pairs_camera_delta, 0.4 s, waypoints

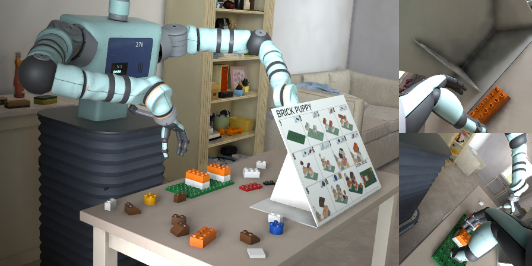R -73 56 1419, -5 98 21, 61 -14 78, 43, tips 13 11 104, 17 67 105, 3 67 105. L 332 72 1598, -5 98 21, -75 -18 64, 73, tips 13 4 105, 18 -81 106, 3 -81 106. Base. Camera 467, 5 -98 -22

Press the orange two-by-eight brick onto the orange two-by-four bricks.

R: position x=+0 y=+0 z=+0 grip=+1 thumb thumb_x=+0 thumb_y=+0 thumb_z=+0 index index_x=+0 index_y=+0 index_z=+1 middle middle_x=+0 middle_y=+0 middle_z=+0 | L: position x=-3 y=+30 z=+7 grip=-24 thumb thumb_x=+0 thumb_y=-13 thumb_z=+0 index index_x=+0 index_y=+13 index_z=+0 middle middle_x=+0 middle_y=+13 middle_z=+0 | base forward=+0 left=+0 turn_left=+0.0
